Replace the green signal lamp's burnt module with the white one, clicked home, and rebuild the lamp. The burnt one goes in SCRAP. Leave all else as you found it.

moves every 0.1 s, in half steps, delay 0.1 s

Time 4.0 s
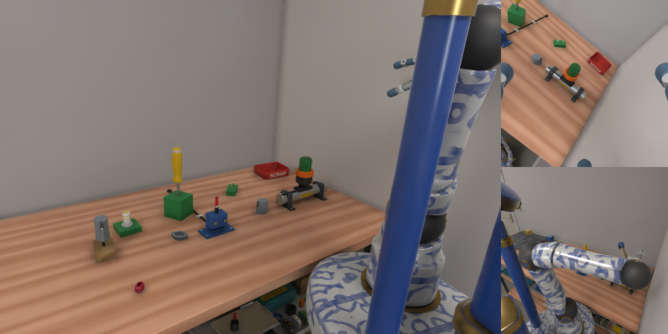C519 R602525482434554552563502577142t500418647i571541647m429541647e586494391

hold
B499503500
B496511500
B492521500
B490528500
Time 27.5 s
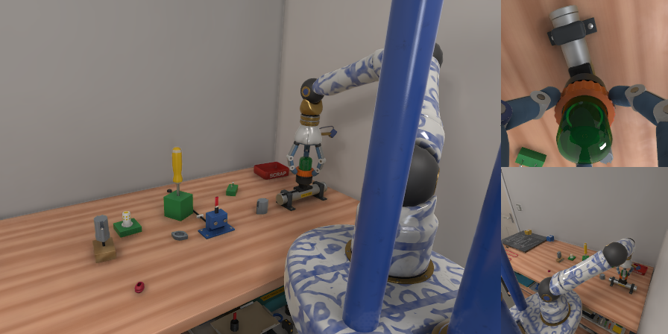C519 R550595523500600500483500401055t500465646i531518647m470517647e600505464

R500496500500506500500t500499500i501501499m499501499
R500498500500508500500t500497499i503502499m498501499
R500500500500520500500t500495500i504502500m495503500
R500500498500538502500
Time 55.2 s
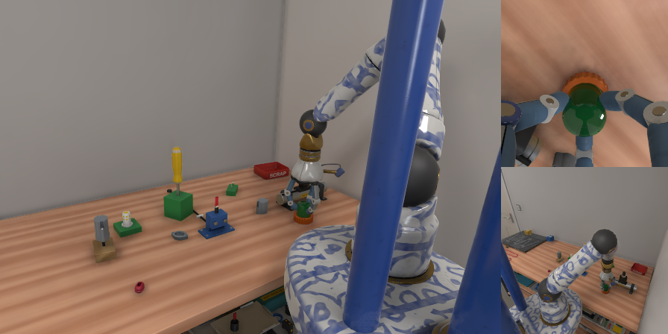C519 R547613490500600500443500418035t500475646i522513646m478513646e594492455

R502510500
R500508500
R500508500
R500500500
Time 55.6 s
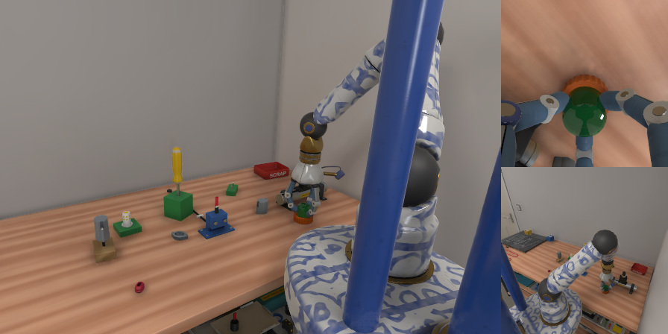C519 R548615489500600500443500418035t500475645i522513646m478513646e593493456

hold
hold
hold
hold
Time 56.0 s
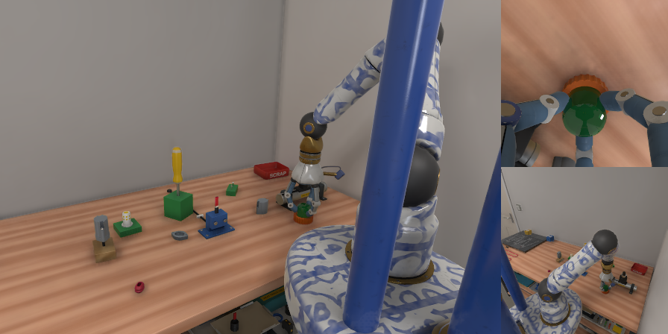C519 R548614489500600500443500418035t500475645i522513646m478513646e593493456

hold
R500500500500498500500t500513494i482490491m519490490
R500500500500496500500t500504499i495497498m506497498
Rt500499500i501500500m499500500
R502498500t500499500i501501500m499500500
R502484500t500498500i501501500m499501500
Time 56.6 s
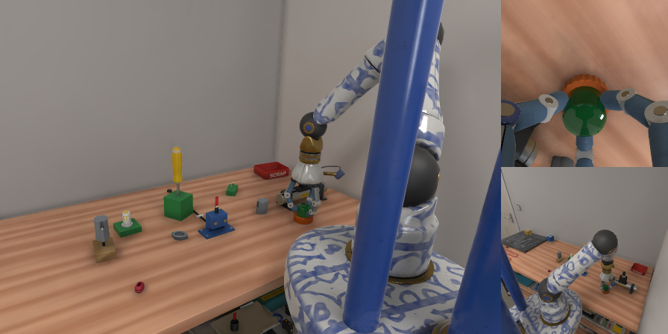C519 R548614489500600500445500417037t500473646i523513646m477513647e593493456

R500466500t500498500i501501500m499501500
R500446500500502500500t500494500i505503500m494504500
R500436504500504500500t500493500i506504500m493504500
R501438514500512500500
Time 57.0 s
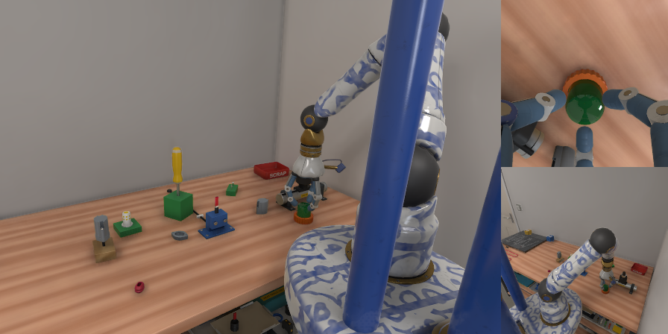C519 R548608489500600500444500417044t500470646i526515646m474515647e594489452

R501446526498522502500t500497501
R504458536498530502500i502501501
R504464542500536500500
R504468542500540500500i501500500
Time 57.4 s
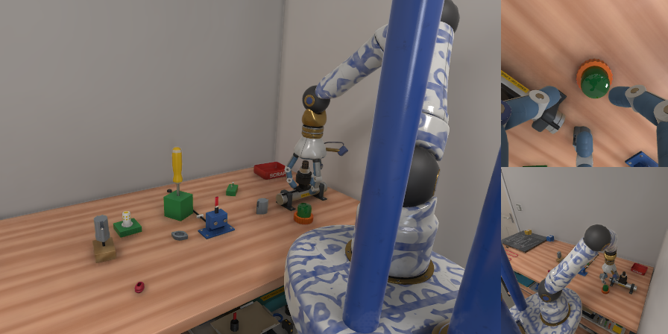C519 R548596494499600500433499426056t500464647i531518646m469518647e595485447

R504470542500540500500
R504472542500538500500
R504472544500538500500
R504472544500540500500
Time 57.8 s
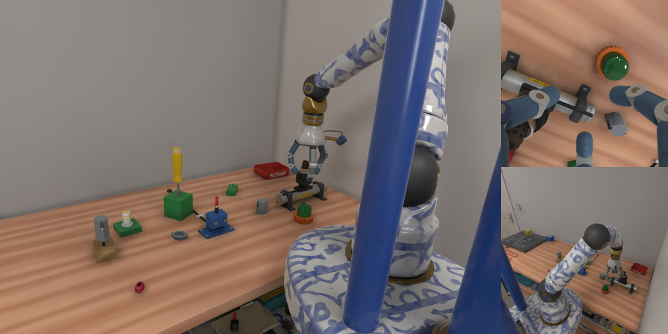C519 R549590503499600500414499448056t500464647i531518647m469518647e593485448

R504472544500540500500
R502470542500538500500
R502470542500538500500
R504476540500538500500
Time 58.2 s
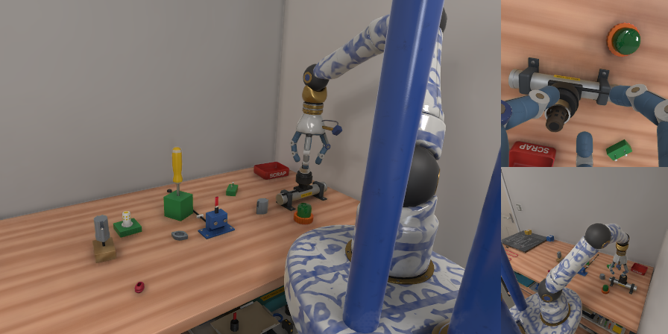C519 R550584513499600500403499475056t500464647i531518647m469518647e590487450

R504480540500536500500e495514516
R504492534500530500500
R503506526502522500500
R501524516502514500500
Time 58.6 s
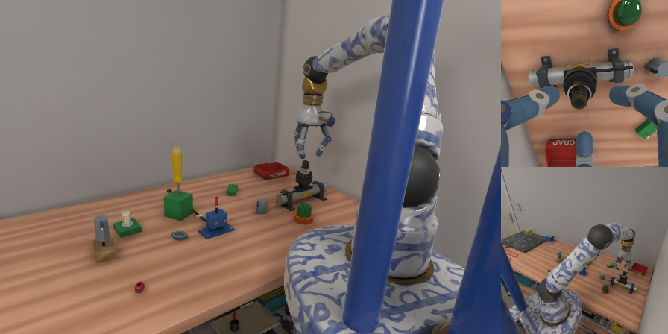C519 R551580521500600499400500501056t500464647i531518647m469518647e588489454

R500538508
R500544502500502500500
R500546500
R500540500
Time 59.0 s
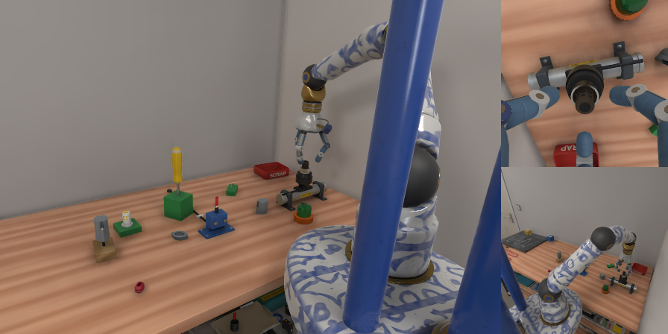C519 R551587523500600500400500508056t500464647i531518647m469518647e588492457

R500534500
R500520500
hold
R500500498
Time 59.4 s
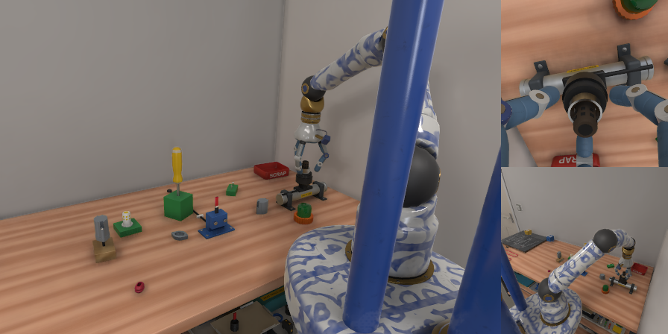C519 R551594523500600500400500508056t500464647i531518647m469518647e588495460

hold
Rt500503500i498499500m503498500
R500500500500498500500t500509500i493496500m508496500
R500500500500496500500t500513500i490494500m511494500
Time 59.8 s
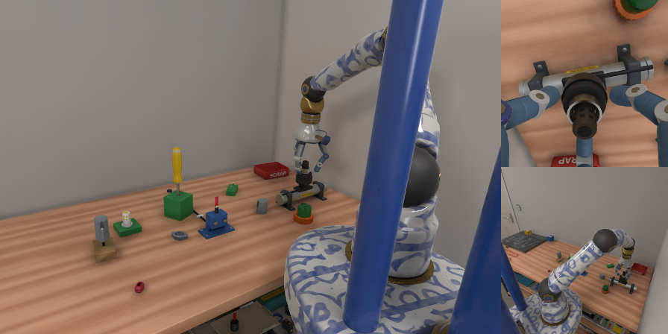C519 R551594523500600500400500508055t500465647i531518647m469518647e588495460

Rt500513500i490494500m511494500
Ri489494500m510494500
Rt500503500i495498500m502498500
Rt500504499i497499499m504497498
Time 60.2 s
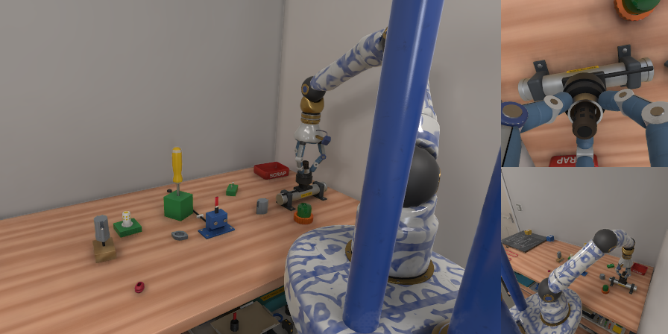C519 R551594523500600500400500506031t500478647i521512647m479513648e588495460

Rt500509496i492495495m510494494
Rt500512495i488493494m514491493
Rt500511495
Rm513492494
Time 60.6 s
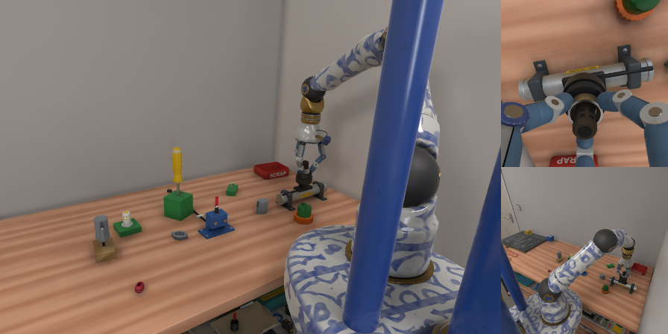C519 R551594523500600500400500506029t500479647i520511646m480512647e588495460

hold
R500496498
R500482498
R500466498
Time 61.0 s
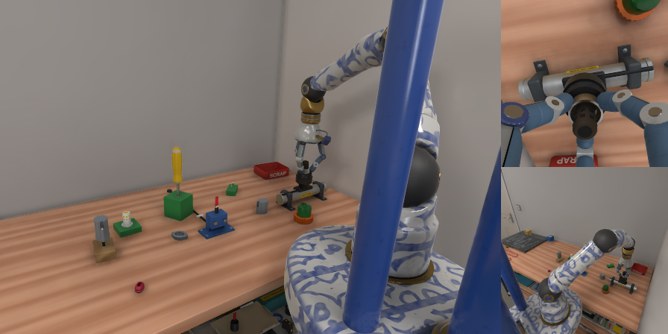C519 R551594523500600500400500506029t500479647i520511646m480512647e588495459

R500450498
R502444498
R510454497500502500500
R522474495500506500500
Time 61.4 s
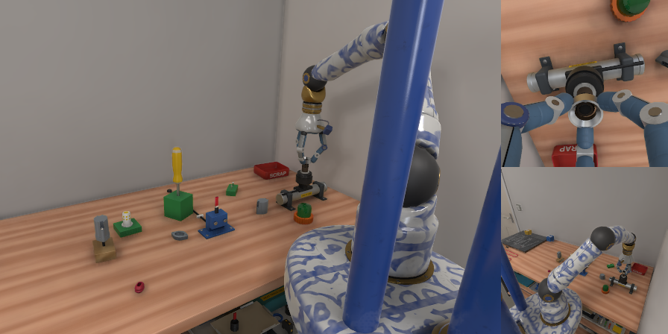C519 R551585523500600500400500506029t500479647i520511646m480512647e587491456

R542502490500510500500
R555528483500512500500
R563550475500516500500
R566564466500518500500e533500488
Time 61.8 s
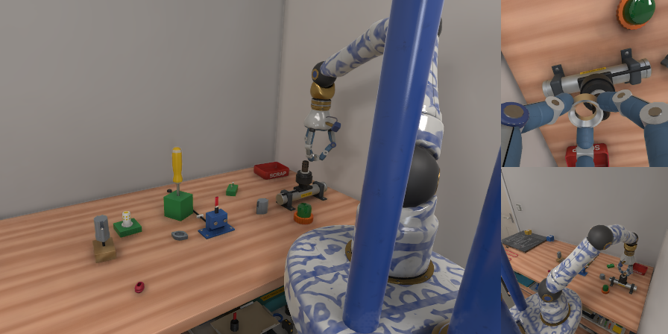C519 R559584520500600500401500512029t500479647i520511646m480512647e591489452

R560568453500518500500i487493494m514491494e531498486
R551568441500518500500t500512495i486492493m515490493
R541572438500518500500t500513494i484491492m517489491
R531572444498516500500t500514494m518488491
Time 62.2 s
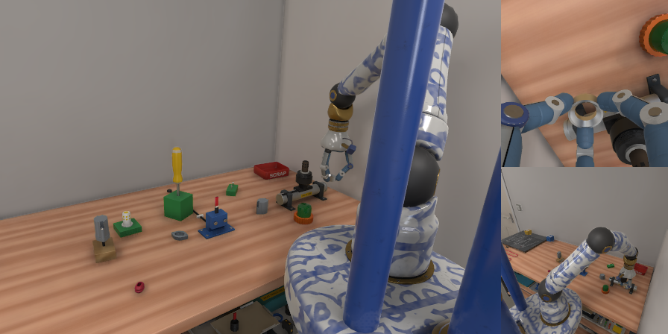C519 R571598511499600501403499525029t500479647i520511646m480512647e597488449

R520566461498510500500
R511558477500506500500
R503546490
R500538496
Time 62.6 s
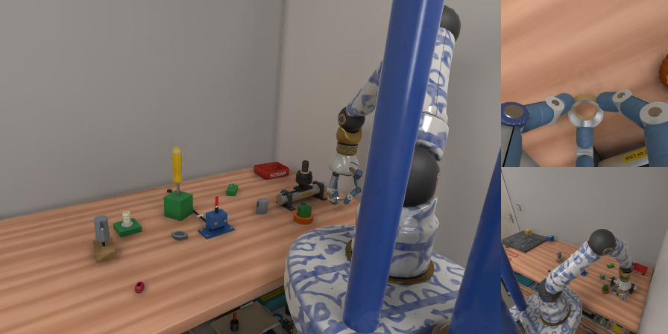C519 R576613502499600500406499533028t500479647i520511646m480512647e598490451

R500532498t500511495i486493493m515491493
R500526500t500509496i488494495m513492494
R500516500
Rt500510496
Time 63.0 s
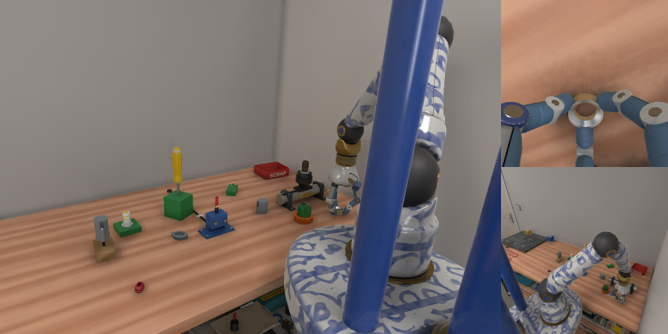C519 R576620501499600500406499534029t500479647i520511646m480512647e598493455

hold
hold
R500500500500498500500t500505498i494497497m506496497
R500500502500496500500t500499500i499500500m501500500
Ri501500500m499500500
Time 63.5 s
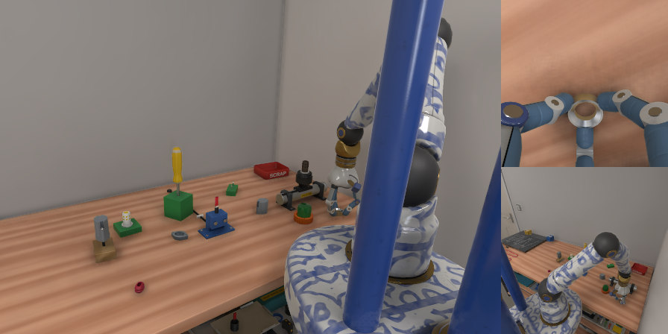C519 R576621501500600500406500533029t500479647i520511646m480512647e597493455

R500496500t500498500i501501500m499500500
R500484500t500498500i502501500m498501500
R500466500t500498500i502501500m498501500
R498446502t500492500i507504500m494504500
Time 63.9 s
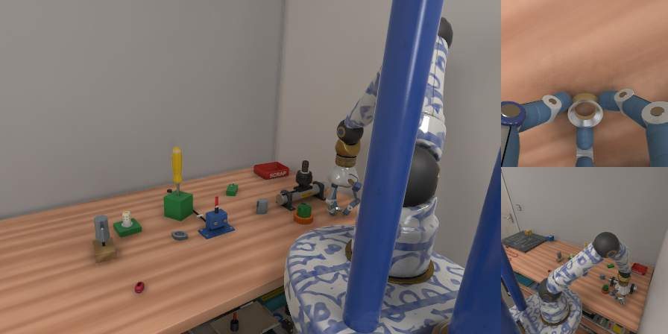C519 R576619502500600500405500532034t500476647i522512647m478513647e598493455

R496430504500498500500t500491500m494503500
R491416519500494498500
R484408533498492498500
R471416554498488500500m499500499e498496496
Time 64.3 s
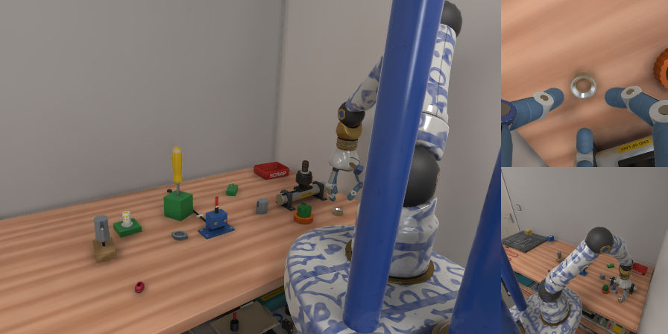C519 R575605503500600501405500530049t500467647i528516647m472516647e597486447

R459430566500484500500
R447438565500482500500
R433440556500482500500
R430446540500484500500
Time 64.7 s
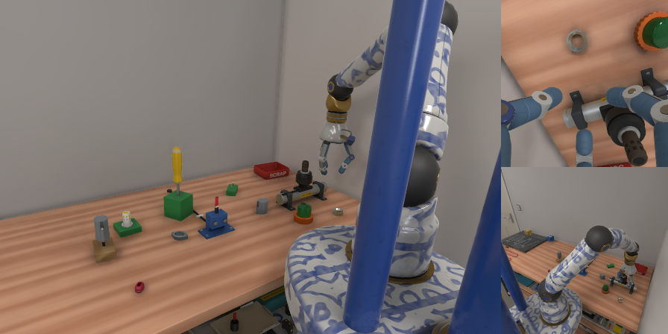C519 R567589516500600500402500520050t500467647i529516647m472516646e594487449

R431460528500486500500
R445482517500488500500
R459506512500492500500
R478528507500496500500
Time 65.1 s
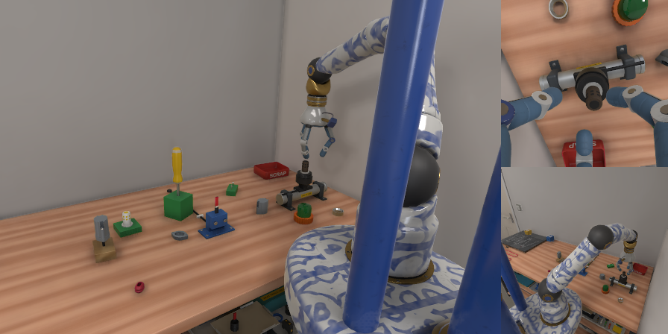C519 R553581522501600500400501509050t500467647i529516647m472516646e588490454

R492540502
R500540500
R500532500
R500518500
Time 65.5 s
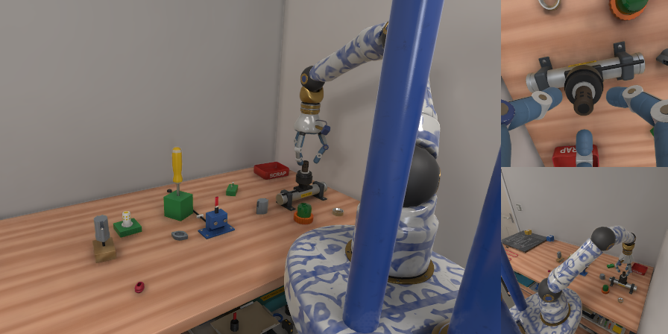C519 R550588523501600499400501507050t500467647i529516647m471516646e587493458

hold
hold
R500500500
Rt500503500i497499500m502499500
R502500500502498502500t500506500i495497500m504498500
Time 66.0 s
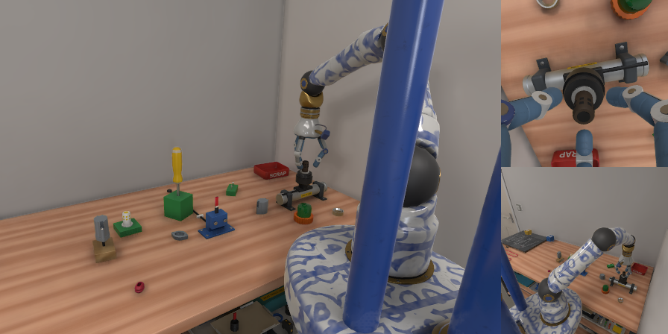C519 R550590523501600500400501507050t500467647i529516647m472516646e587494459

R502500498502496502500
R502500498t500506500i495497500m504498500
R502500498500498500500t500506500i495497500m504498500
Rt500506500i495497500m504498500
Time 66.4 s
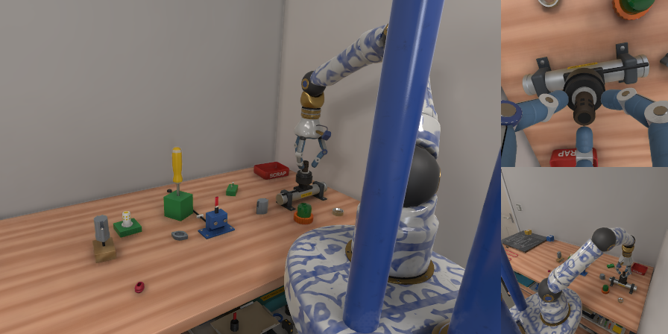C519 R551590523500600501400500506037t500474647i523513647m476514646e587493458

Rt500506500i495497500m504498500
Rt500505500i495497500m504498500
Rt500505500i495497500m504498500
Rt500505500i495497500m504498500
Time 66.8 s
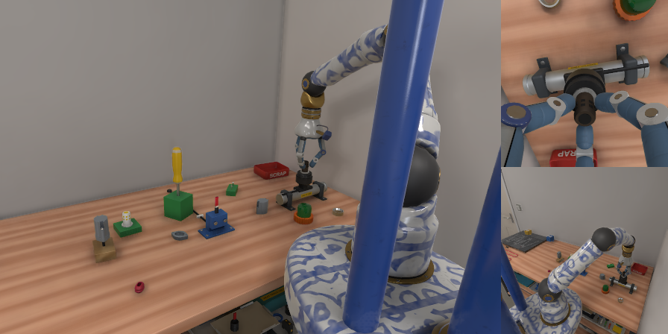C519 R551590523500600501400500505025t500481647i517510647m480511646e587493458

Rt500505500i495497500m504498500
Rt500500499i499500499m504498500
Rt500500499m504497500
Rt500503499i497498499m500499500
Rt500514494i483490491m513492492
